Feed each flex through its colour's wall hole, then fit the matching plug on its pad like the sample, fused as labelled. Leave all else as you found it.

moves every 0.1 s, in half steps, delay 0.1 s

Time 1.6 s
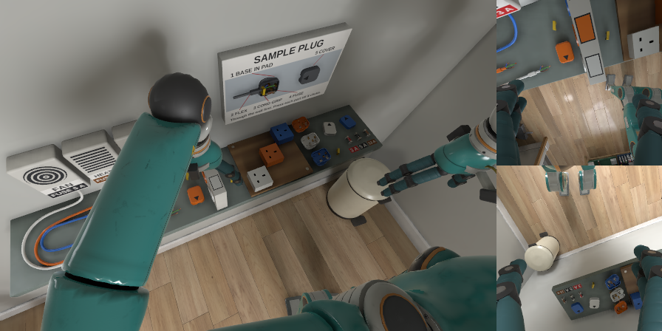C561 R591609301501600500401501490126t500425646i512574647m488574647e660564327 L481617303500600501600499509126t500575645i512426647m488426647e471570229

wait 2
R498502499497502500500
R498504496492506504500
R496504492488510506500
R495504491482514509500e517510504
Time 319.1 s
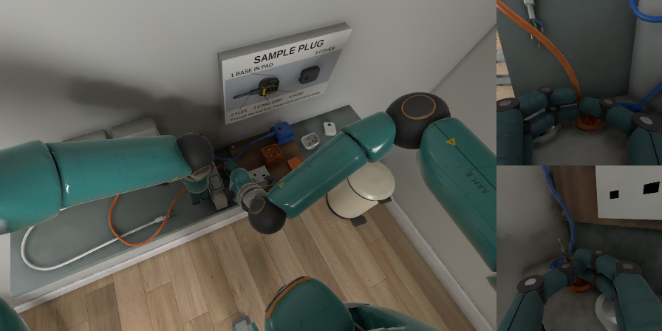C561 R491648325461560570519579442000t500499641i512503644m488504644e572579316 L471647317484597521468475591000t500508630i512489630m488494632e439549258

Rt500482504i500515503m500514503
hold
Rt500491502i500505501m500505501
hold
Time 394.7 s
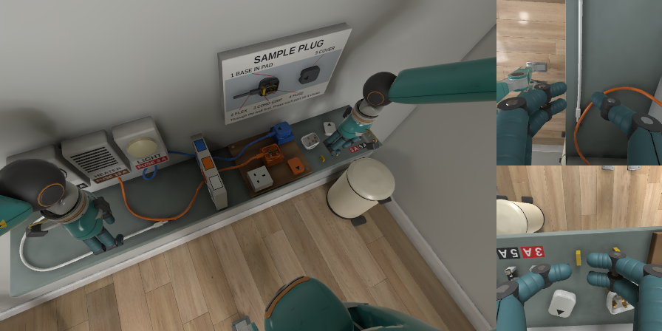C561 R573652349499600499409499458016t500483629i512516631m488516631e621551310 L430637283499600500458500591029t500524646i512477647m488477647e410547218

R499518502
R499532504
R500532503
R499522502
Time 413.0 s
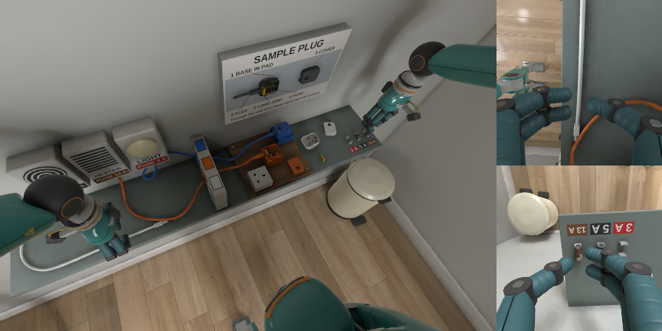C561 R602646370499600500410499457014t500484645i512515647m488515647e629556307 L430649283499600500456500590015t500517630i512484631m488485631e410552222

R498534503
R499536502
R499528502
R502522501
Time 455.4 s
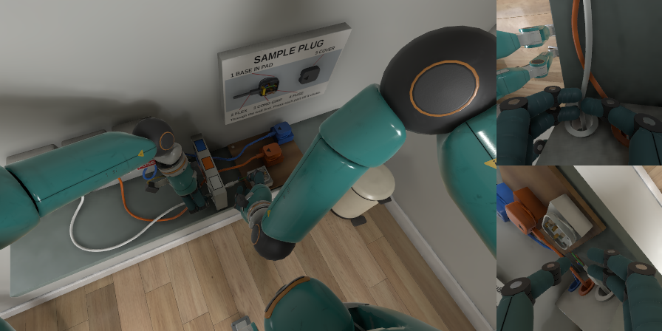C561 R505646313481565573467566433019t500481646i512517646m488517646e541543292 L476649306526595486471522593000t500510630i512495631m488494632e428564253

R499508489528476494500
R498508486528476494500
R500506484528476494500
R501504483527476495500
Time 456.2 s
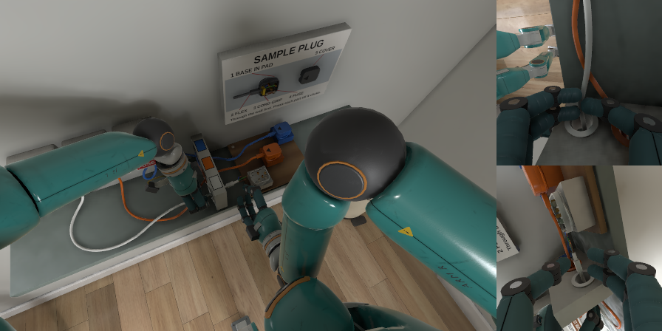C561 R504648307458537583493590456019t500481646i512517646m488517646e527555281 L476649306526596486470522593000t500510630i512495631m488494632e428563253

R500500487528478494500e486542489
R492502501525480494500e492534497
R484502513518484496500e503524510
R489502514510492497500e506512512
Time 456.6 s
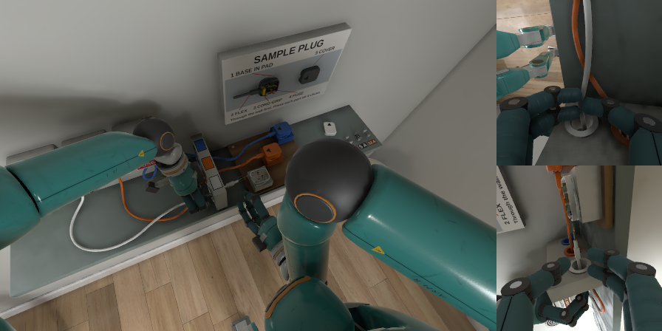C561 R503647305445523580503597474019t500481646i512518646m488517646e524563279 L476649306526596486470522593000t500510630i512495631m488494632e429563253

hold
hold
hold
hold
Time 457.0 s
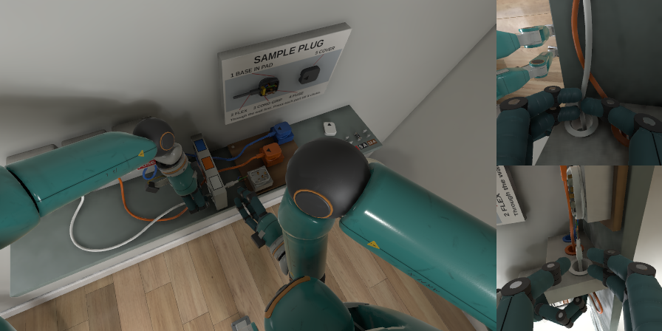C561 R502647307442520579505598479019t500481646i512518646m488517646e525565281 L476649306526596486471522593000t500510630i512495631m488494632e428563253

R494502518497494498500e512490514
R487504533494490495500t500506498i500496499m500496499e530482539
R487504536495492493500t500501500i500499500m500499500e535484546
R486508530497494495500t500508497i500495498m500494498e530492536
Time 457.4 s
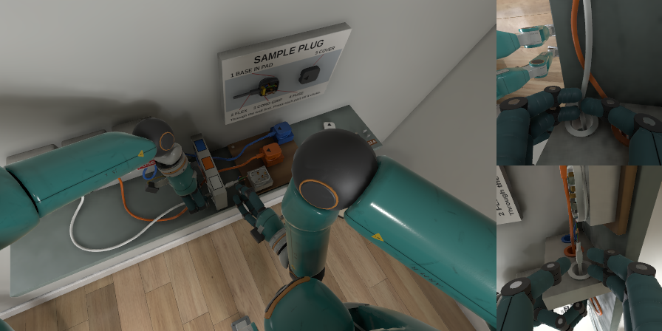C561 R500648310440523577507597477018t500482645i512517646m488517646e528563285 L476649306526596486470522593000t500510630i512495631m488494632e429563253

R484506523t500498501i500501501m500501501e518496522
R485504519t500498501e510498513
R491506511
Rm500501500
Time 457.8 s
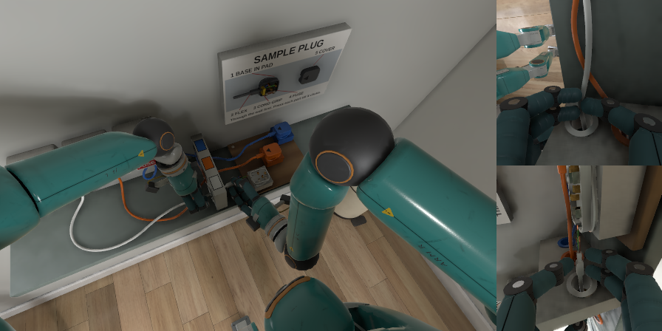C561 R497650315438526574510596475016t500483645i512516646m488516647e532562290 L476649306526596486471522593000t500510630i512495631m488494632e428563253

hold
hold
hold
R500500497e505500507
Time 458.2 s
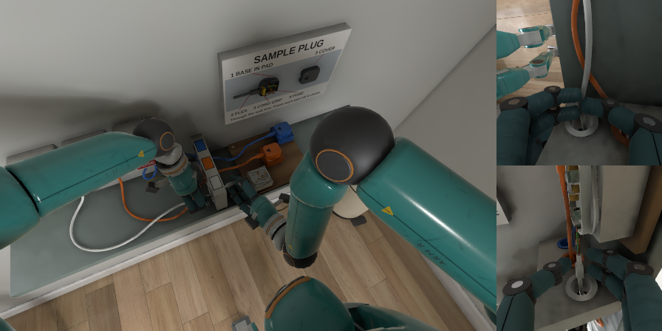C561 R497649316438526575510596476017t500482646i512516647m488516646e532562290 L476649306526596486470522593000t500510630i512495631m488494632e428563253

R498500496e510502510
hold
hold
hold
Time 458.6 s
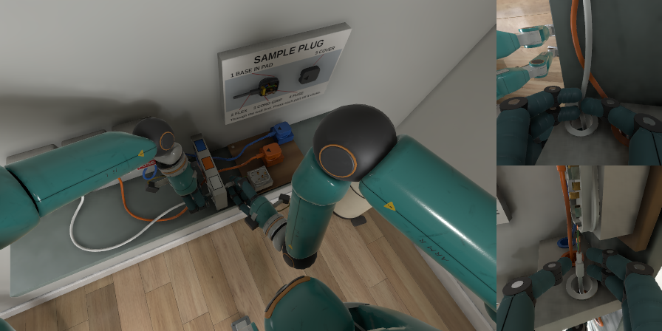C561 R497649316438526575510596476017t500482646i512516647m488516646e534562292 L476649306526596486470522593000t500510630i512495631m488494632e429563253

Rt500504500i500496500m500496500
Rt500505500i500495500
Rt500505500i500495500m500495500
Rt500505500i500494500m500495500
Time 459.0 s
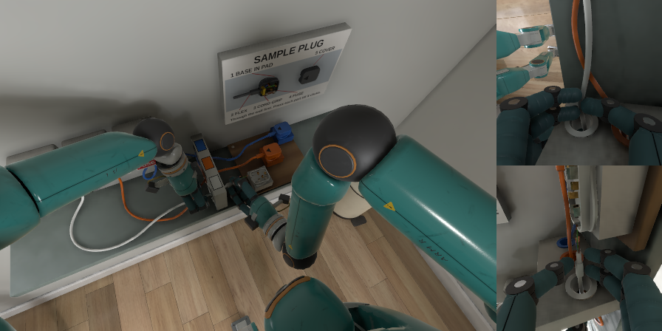C561 R497649315438526574510596475010t500486646i512513647m488513646e534563292 L476649306526596486471522593000t500510630i512495631m488494632e429563253

Rt500505500i500495500m500495500
Rt500501500i500494500m500500499
Rt500505497i500496498m500496498
Rt500515492i500489494m500489495
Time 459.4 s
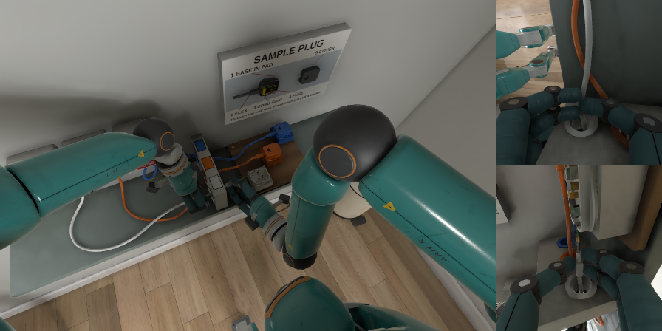C561 R497649315438526574510596475006t500487646i512509648m488511647e534563292 L476649306526596486471522593000t500510630i512495631m488494632e429563253

Rt500524486i500484491m500482492
Rt500526485i500481490m500480490
Rt500525486i500482491m500481491
Rt500524487
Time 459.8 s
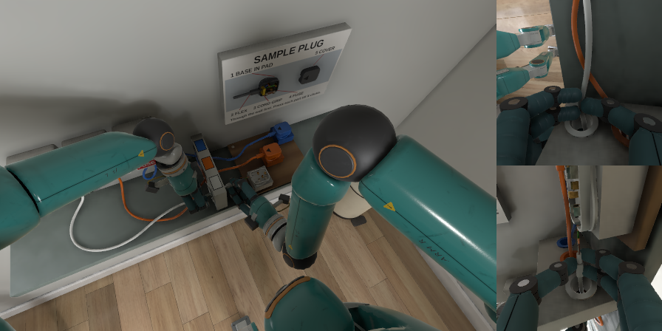C561 R497649315438526574510596475002t500490644i512508646m488510646e534563292 L476649306526596486470522593000t500510630i512495631m488494632e429563253

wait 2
Lt500495497i500504498m500504497
Lt500500498i500498499m500498498
Lt500505500i500492500m500492499
Lt500507500i500490499m500490499
Lt500507501i500490500
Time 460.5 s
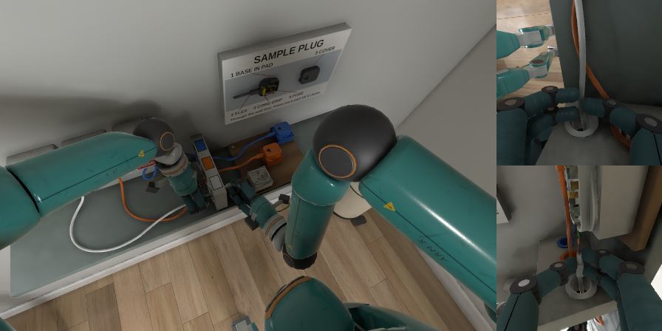C561 R497649315438526574510596475002t500490644i512508646m488510646e534563292 L476649306526596486471522593005t500512629i512491631m488490630e429563253

Lt500504500i500495500
Lt500501500
hold
L499492502
L493478505
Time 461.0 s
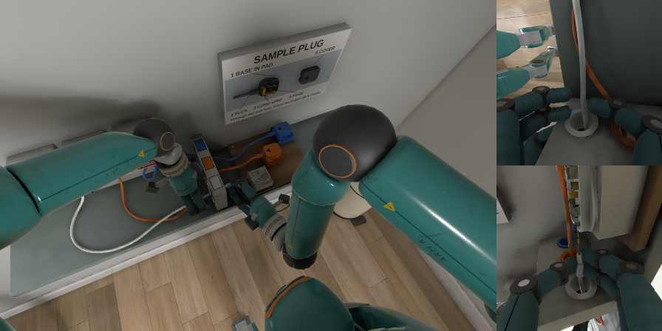C561 R497649315438526574510596475002t500490644i512508646m488510646e534563292 L476649306526596486471522593016t500517629i512484631m488484630e429563253

L493464502503498505500
L499458492510496513500
L505454484515494517500
L510456480517492521500
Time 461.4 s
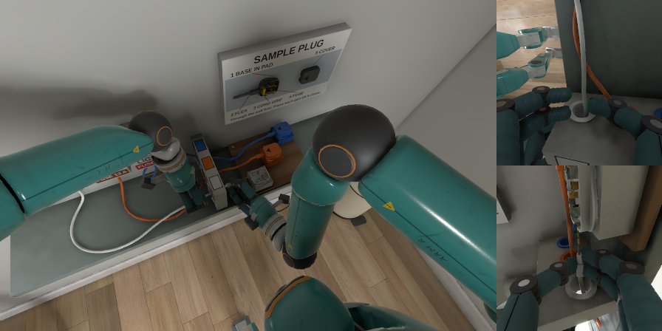C561 R497649316438526574510596475002t500490644i512508646m488510646e534563292 L475643306522597489468517593016t500517629i512484631m488484630e428558251

L512458479520492523500
L512458479520492523500e515430481
L512458479520492520500e521432483
L510460477518492522500e524438486
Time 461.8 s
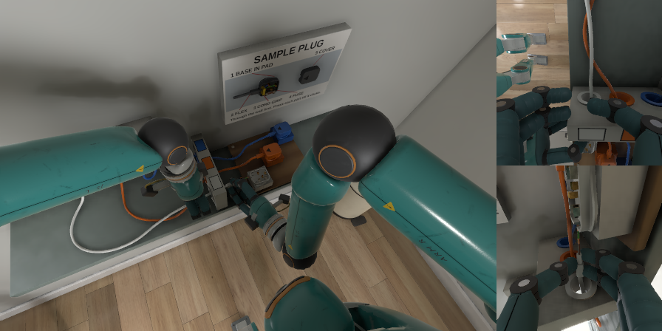C561 R497649315438526574510596476002t500490644i512508646m488510646e534563292 L477633301505600505461498592016t500517629i512484631m488484630e429543247

L509468482515494517500
L505484491508498509500
hold
hold
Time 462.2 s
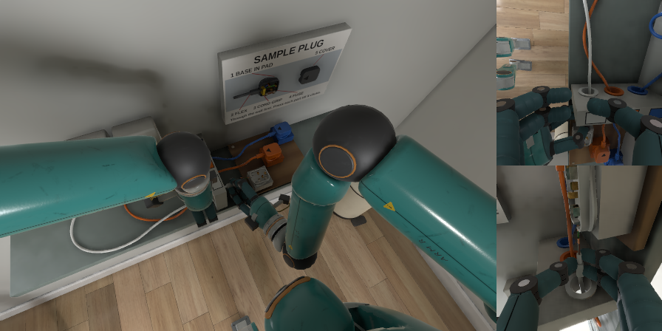C561 R497649315438526574510596476002t500490644i512508646m488510646e533563292 L478627298493598516459483589016t500517629i512484631m488484630e433534245

hold
Lt500502502i500498502m500498502
Lt500514512i500486512m500486512
Lt500534518i500465518m500465518
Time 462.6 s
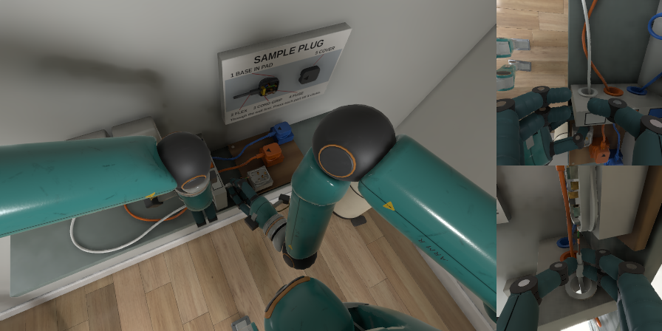C561 R497649315438526574510596476002t500490644i512508646m488510646e533563292 L478627298493598516459483590018t500518631i512483632m488483631e433534245

Lt500549514i500452514m500452514
Lt500541506i500456505m500457505
Lt500529498
Li500487498m500487498
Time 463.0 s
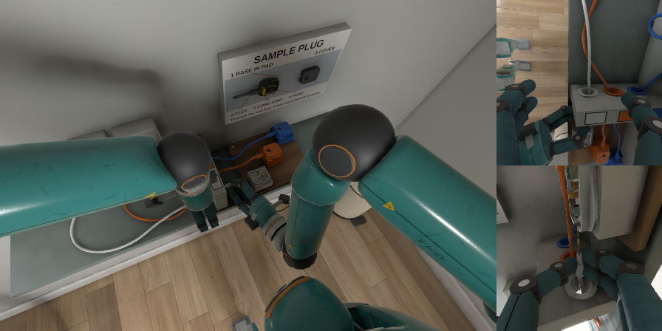C561 R497649315438526575510596476002t500490644i512508646m488510646e533563292 L478627298493599516459483590121t500569647i512431648m488431648e433534245

Lt500506498
hold
R500498500500500497500 Lt500491500i500508500m500509500
R500492497503500492500t500523487m500480490e505490504 Lt500487500i500512500m500512500
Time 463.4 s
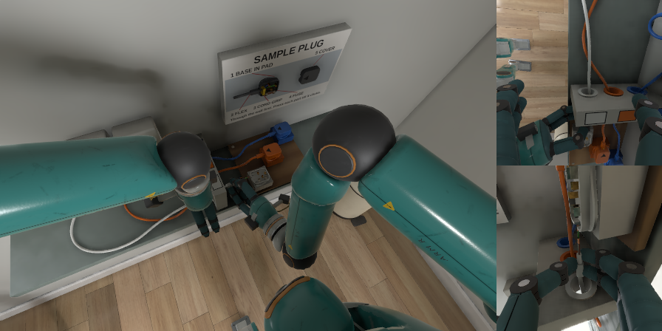C561 R497649315438526574511596475002t500490644i512508646m488510646e533563292 L478627298493599516459483590126t500575645i512426647m488426647e433534245

R500488497506500489500e508486506 Lt500488500m500511500
R501488498504500488500e509484505 Lt500491499i500509499m500510499
R504486498503500490500e513484510 Lt500494500i500510500m500511500
R511482496e524490521 Lt500494500i500511500m500511500
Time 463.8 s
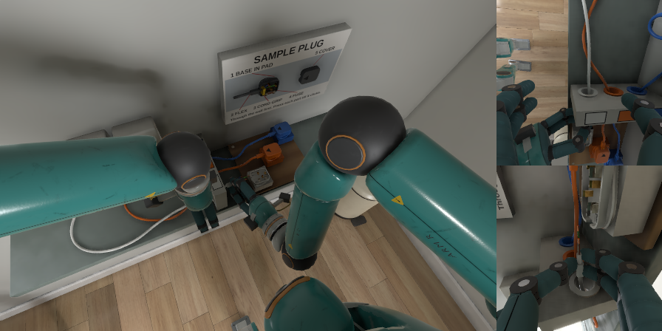C561 R497647315440528575518596478002t500490644i512508646m488510646e535560293 L478627298493598516459483590102t500560646i512440647m488441647e433534245

R517480495503500500500e532496530 Lt500494500i500511500m500512500
R518476496503500502500e535498530 Lt500493500i500511500m500511500
R522478497505500504500e528500522 Lt500493500i500511500m500511500
R522482497505500504500e517500514 Lt500493500i500511500m500512500
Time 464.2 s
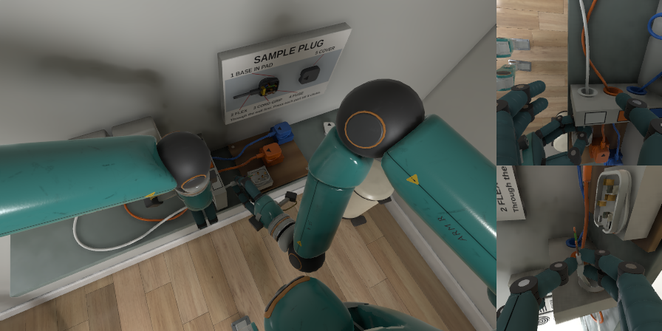C561 R500643314441527576519596480002t500490644i512507645m488511646e541558298 L478627298493599516459483590082t500553646i512453647m488455647e433534245

R524484499506500505500 Lt500492500i500511500m500512500
R527488498508500506500 Lt500492500i500512500m500512500
R527490501511500506500 Lt500491500i500512500m500512500
R528496504511502506500 Lt500491500i500513500m500512500
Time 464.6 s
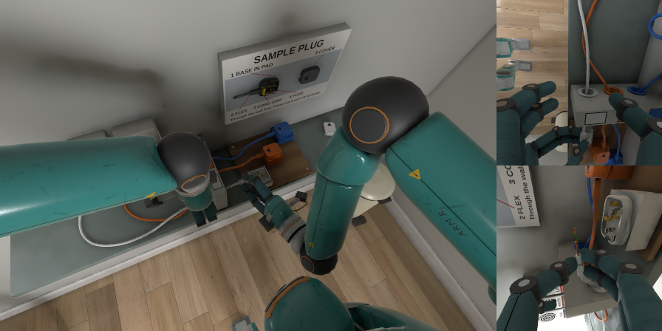C561 R506639314440521577516598485002t500490644i512507645m488511646e543559300 L478627298493599516459483590060t500544646i512466647m488468647e433534245

R529498505509502507500 Lt500489500i500513500m500513500
R529498505509500507500e520530520 Lt500488500i500512500m500506500
R529498505511500506500e532534528 Lt500488500i500506500m500506500
R531500509509502505500e536536528 Lt500487500i500504500
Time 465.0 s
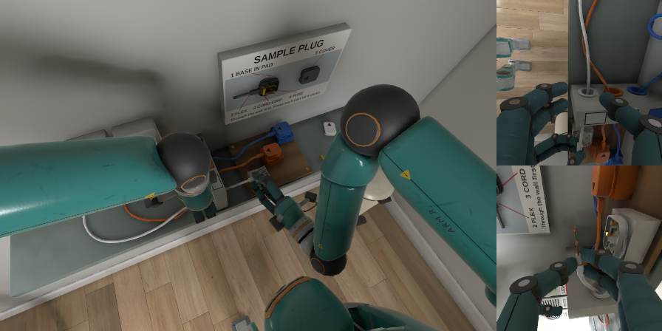C561 R512639315440513579511599493002t500490644i512507645m488511646e545564302 L478627298493599516459483590034t500531646i512480647m488480647e433534245

R525504504506500505500e575550547 Lt500494499i500502499m500502499
R522504505508500503500e632574566 Lt500497499i500505499m500505499
R525496510509502505500e618562550 Lt500496500i500501500m500501500
R529498512511502506500e571542523 Lt500498500i500502500m500501500
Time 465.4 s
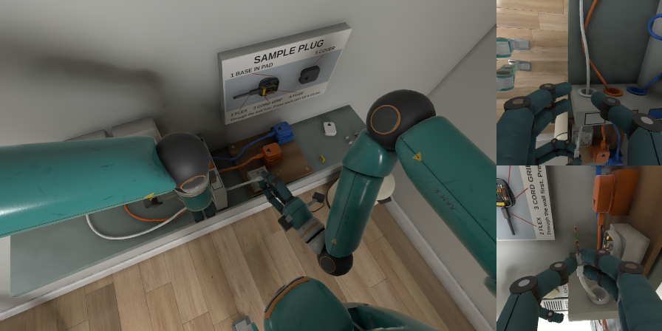C561 R517639316441506580508600498002t500490644i512507645m488511646e562575313 L478627298493598516459483590022t500523645i512484646m488484646e433534245

R525500507511500506500e557536512 Lt500494499i500503499m500503499
R519500505508500503500e547526509 Lt500497500i500499500m500499500
Re522512505 Lt500497499i500501499m500501499
Ri500484492m500478489 Lt500500501i500498501m500498501
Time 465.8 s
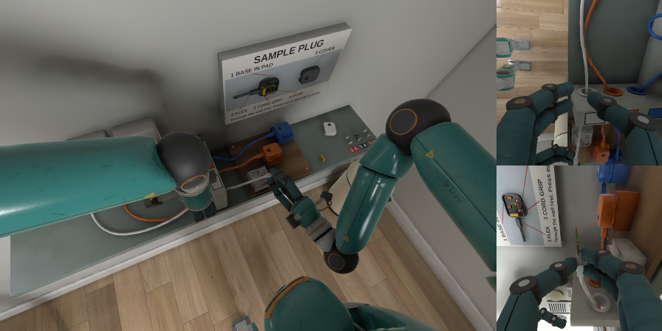C561 R522639318441500581505600504001t500490644i512507645m488510646e576583316 L478627298493599516459483590016t500518645i512485646m488485646e433534245

hold
hold
L502500501i500499500
L523498510502500494500
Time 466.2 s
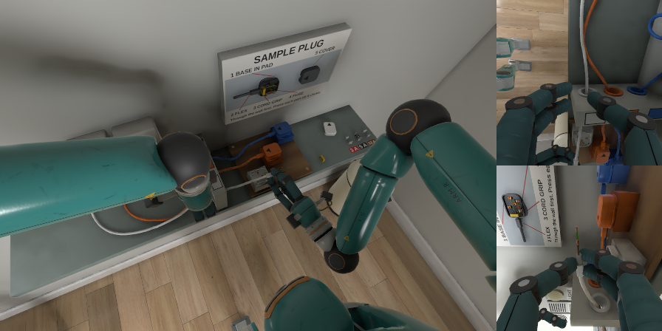C561 R522639318441500581505600504001t500490644i512507645m488510646e576583316 L478627298493599516459483590018t500518646i512484647m488483647e433534245

L553494524504502485500
L574494535506502479500
L585498541510502475500
L587502541511504473500
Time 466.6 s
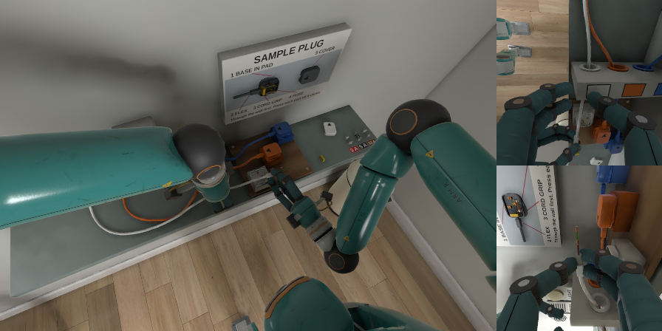C561 R522639318441500581505600504001t500490644i512507645m488510646e576583316 L490626304505598519458484589018t500518646i512483647m488483647e435536248

L586504542511504473500e525522533
L577506538510504477500e525520530
L564506532509502482500
L541504519506502487500
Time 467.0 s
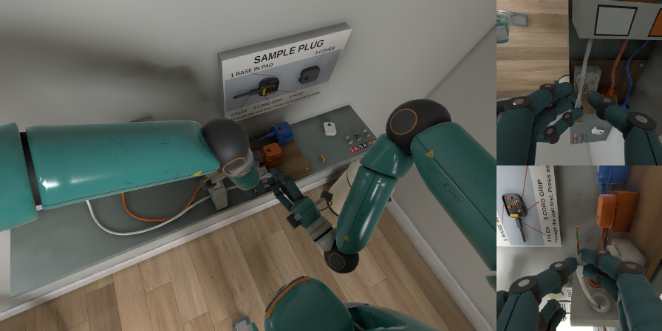C561 R522639318441500581505600504001t500490644i512507645m488510646e576583316 L510627313524593527458485589018t500518646i512483647m488483647e441542256

hold
hold
hold
hold
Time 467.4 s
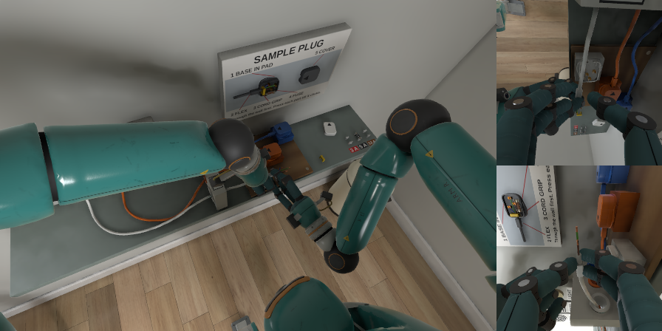C561 R522639318441500581505600504001t500490644i512507645m488510646e576583316 L512627314526592527458486590018t500518646i512483647m488483647e442543257

hold
L499514507498508496500
L501528511497514495500
L507534511498510496500
L514530511
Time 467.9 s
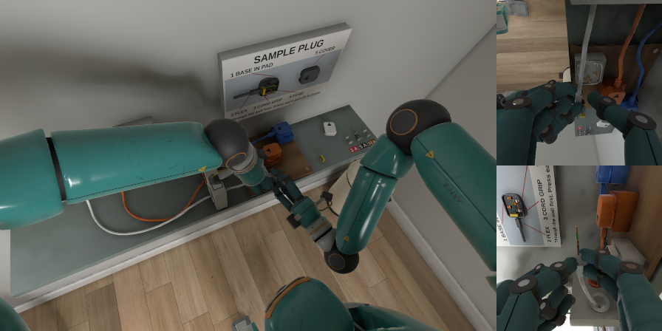C561 R522639318441500581505600504001t500490644i512507645m488510646e576583316 L513632316531592524464488592018t500518646i512483647m488483647e441549259

L517524511
L517518508500500500500
L509510505
L504504501
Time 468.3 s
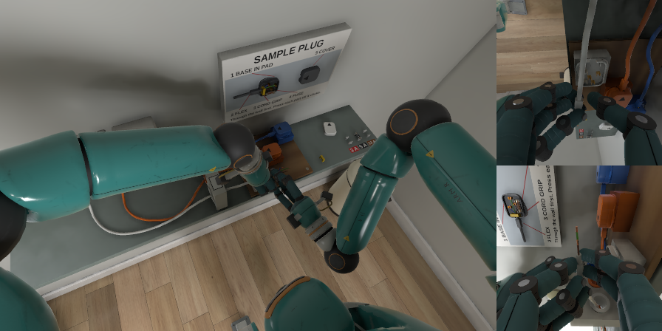C561 R522639318441500581505600504001t500490644i512507645m488510646e576583316 L516636318531592524464488593018t500518646i512483647m488483647e443551261

hold
R500500500
Lt500495500i500505500m500505500
Lm500506500
Lt500494500i500505500
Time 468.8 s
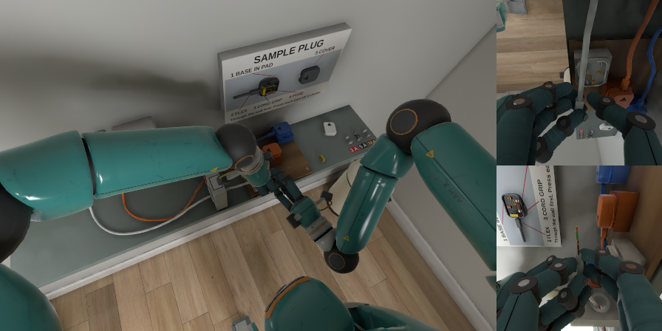C561 R522639318441500581505600504001t500490644i512507645m488510646e576583316 L516636318531592524464488593012t500515646i512486647m488486647e444552262

Lt500494500i500506500m500506500
Lt500499500i500506500m500506500
Li500506500m500501500
Li500506500m500501499
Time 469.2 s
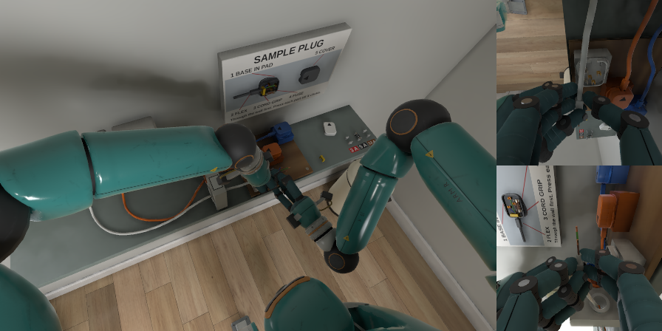C561 R522639318441500581505600504001t500490644i512507646m488510646e576583316 L516636318531592524464488593006t500513646i512491647m488489648e444552262

Li500506499
Li500507499
Lt500493498i500505498m500505498
Lt500485494i500510495m500511496
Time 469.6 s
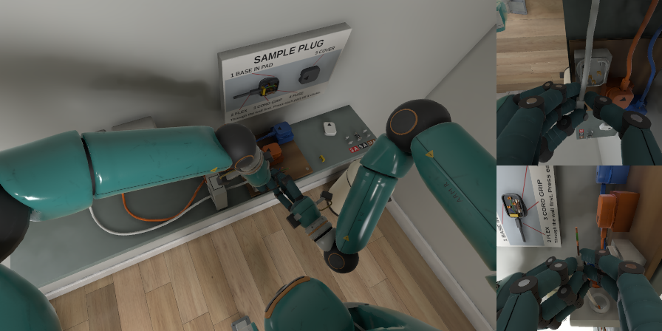C561 R522639318441500581505600504001t500490644i512507645m488510646e576583316 L516636318531592524464488593006t500515646i512494648m488489647e444552262

Lt500482492i500512494m500513495
Li500513494m500513495
Lt500483492
Lt500482491i500514493m500513494
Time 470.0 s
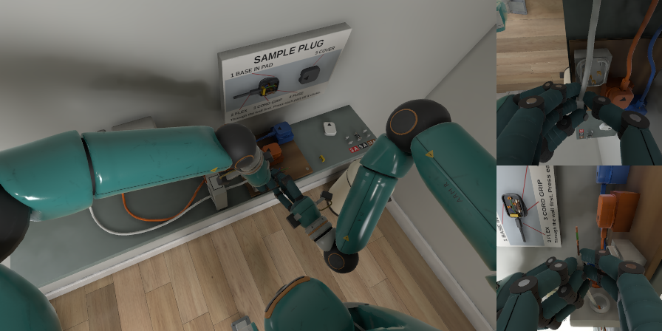C561 R522639318441500581505600504001t500490644i512507645m488510646e576583316 L516636318531592524464488593003t500513646i512494647m488491647e444552262

Lm500514494
Lt500481491i500515493
Rt500517492i500488495m500483492 Lt500481490m500515493
R500502500t500506498i500496499m500494498e507506501 Lt500480490i500516492
Rt500499500i500501500m500501500e514510501
R500504500t500498500i500502500m500502500e519512502 Lt500479490m500516493
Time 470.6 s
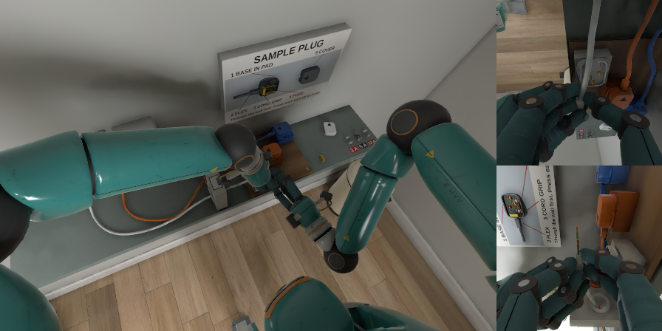C561 R522639318441500581505600504004t500489645i512508646m488511646e578584317 L516636318531592524464488593002t500513646i512495647m488491647e444552262

Rt500497499i500503499m500503499e517512501 Lt500479489i500517492
Rt500497500i500504500m500504500 Lt500478489
R501502498t500493499i500508500m500507500 Li500517491m500517492
R505500494t500493500i500508501m500505501e507508501 Lt500477488i500518491
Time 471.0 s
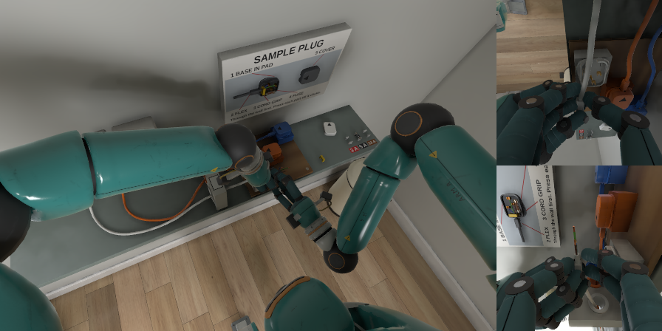C561 R522639318441500581505600504011t500485645i512511646m488514646e580586317 L516636318531592524464488593002t500513646i512495647m488491646e444552262

R509500489m500504501e514514501
R510500487t500498501e516516500 Li500519490
R510500487e516514500 Lt500476487m500518491
R506500492t500501500i500501500e510508497
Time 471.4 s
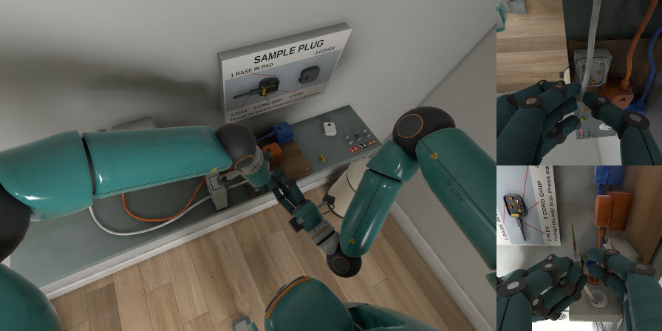C561 R523639316441500580505600504022t500479645i512518646m488519647e582588317 L516636318531592524464488593002t500512646i512495647m488491646e444552262

R502500497t500501500 Li500520490m500519491
Lt500475486
Li500520489
Lt500474485i500521489m500520490
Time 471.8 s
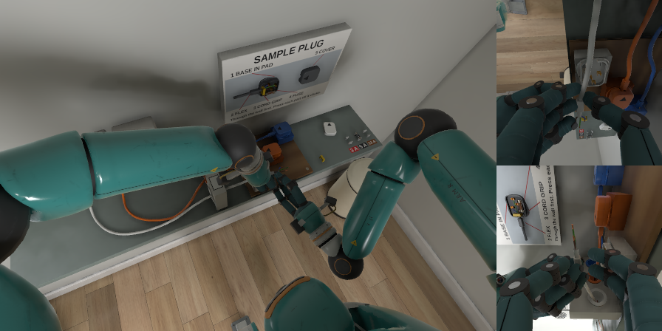C561 R524639315441500580505600504022t500480645i512519646m488519647e584589317 L516636318531592524464488593002t500512646i512495647m488492646e444552262

L497500500
L490502500499500502500
R502500501498500499500t500496500i500504500m500504500 L482504501498498503500
R507502511487498494500e535482507 L476504501496496505500
R514504521473496489500e570462512 L476504501496496505500
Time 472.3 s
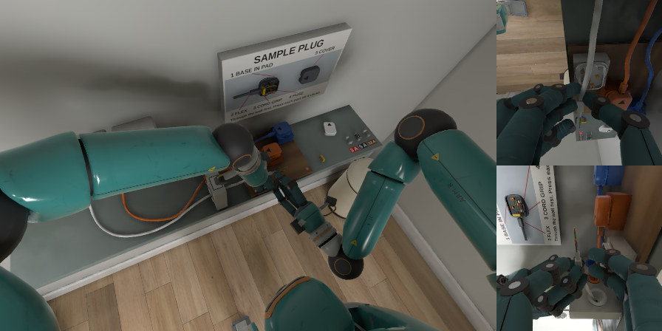C561 R524640315440502580506600502025t500478645i512520646m488520647e586587317 L513637318529593523463489592002t500512646i512495647m488492646e443552261

R518504522467496487500i500502500e583452507 L478504503496496502500
R518504519467494487500e581448500 L478504503496496502500
R516504515467494487500e567440496 L476506501496496505500
R516506512466494488500 L477510500496496505500
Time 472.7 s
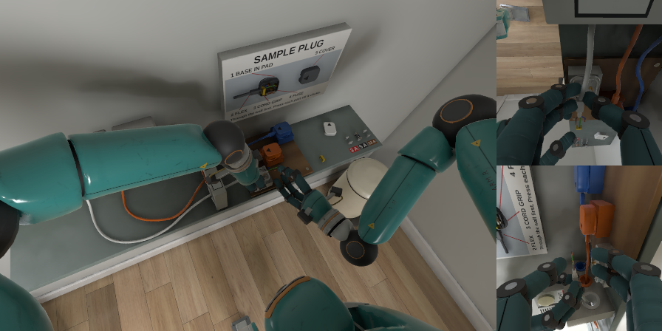C561 R527641319439523576514597482029t500476645i512523646m488522647e600579318 L509637318527594521461490592002t500512646i512495647m488492646e441552260

R515506510466494488500 L479510501498496503500
R515506507467494487500 L480512500498496503500
R516502502467494487500 L486516499
R514500498464494487500e523422480 L492518501499500502500
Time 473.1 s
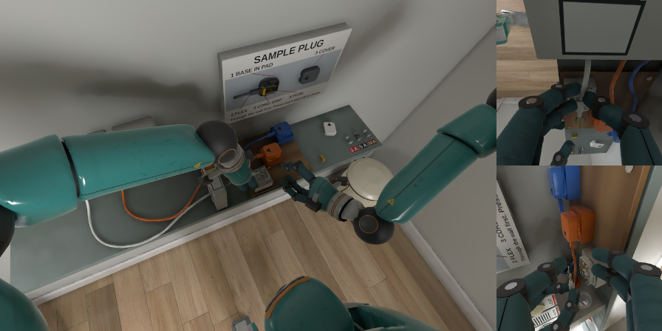C561 R531643321440549563525587457030t500476645i512523646m488523647e612562315 L503640318524595520458491591002t500512646i512495647m488492646e440553260

R505500497464494487500e505424481 L496518502499500502500
R494498495467496487500 L497516500
R479498494467496487500
R467498490464494487500 L500502500
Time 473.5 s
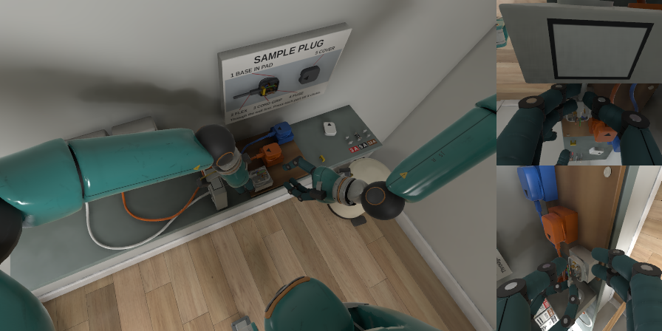C561 R532643320443566548533573440030t500476645i512523646m488523647e613550312 L502644318523595519458492591002t500512646i512495647m488492646e440555261

R464494484464494487500
R462492480466494488500
R463490476467494487500
R465488473467494487500
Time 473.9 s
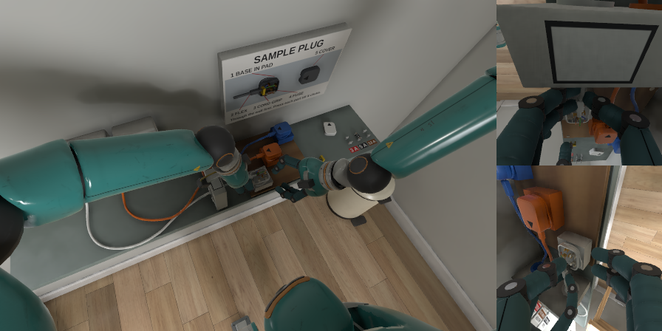C561 R525642316448581527542552426030t500476645i512523646m488523647e603538310 L502644318523595519458492591002t500512646i512495647m488492646e440555261

R471488475470496489500
R472488481475496493500
R478490483479496494500
R489496489487498494500
